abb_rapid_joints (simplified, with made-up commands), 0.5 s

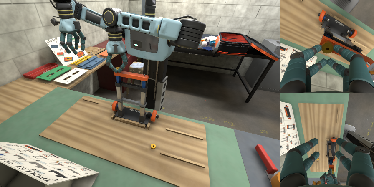R joints 120 43 -96 94 113 -103 -141, 463 -188 440, -2 0 -100, -97 -23 1, 40, tips 18 -28 131, 19 28 131, -19 28 131, -19 -28 131. L joints 104 20 -86 102 -79 99 -149, 408 17 364, 7 5 -100, -61 79 0, 23, tips 19 20 131, 19 -19 131, -19 -7 127, -19 7 127. Torso joints 809. Base. Camera 876 408 652, -71 -39 -58, -50 86 3
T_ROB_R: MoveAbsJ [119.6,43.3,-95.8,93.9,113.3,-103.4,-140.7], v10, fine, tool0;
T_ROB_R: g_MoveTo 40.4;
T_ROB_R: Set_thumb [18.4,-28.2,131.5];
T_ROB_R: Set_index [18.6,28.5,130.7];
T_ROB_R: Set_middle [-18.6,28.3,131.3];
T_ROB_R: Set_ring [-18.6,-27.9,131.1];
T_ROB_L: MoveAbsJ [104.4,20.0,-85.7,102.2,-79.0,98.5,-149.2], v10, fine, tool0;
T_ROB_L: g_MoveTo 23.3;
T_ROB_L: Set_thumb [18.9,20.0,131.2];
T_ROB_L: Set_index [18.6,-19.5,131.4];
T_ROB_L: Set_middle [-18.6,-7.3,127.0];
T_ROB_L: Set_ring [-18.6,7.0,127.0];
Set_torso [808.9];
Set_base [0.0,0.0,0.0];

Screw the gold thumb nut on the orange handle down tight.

T_ROB_R: MoveAbsJ [119.6,43.4,-95.8,94.0,113.2,-103.3,-140.7], v10, fine, tool0;
T_ROB_R: g_MoveTo 40.2;
T_ROB_R: Set_thumb [18.4,-28.1,131.5];
T_ROB_R: Set_index [18.6,28.2,130.7];
T_ROB_R: Set_middle [-18.6,28.8,131.3];
T_ROB_R: Set_ring [-18.6,-28.4,131.0];
T_ROB_L: MoveAbsJ [107.4,20.2,-88.8,102.2,-72.2,98.2,-85.4], v40, fine, tool0;
T_ROB_L: g_MoveTo 37.0;
T_ROB_L: Set_thumb [18.9,26.2,131.3];
T_ROB_L: Set_index [18.6,-26.2,131.6];
T_ROB_L: Set_middle [-18.6,-23.6,130.9];
T_ROB_L: Set_ring [-18.6,22.4,130.3];
Set_base [0.1,0.0,0.0];
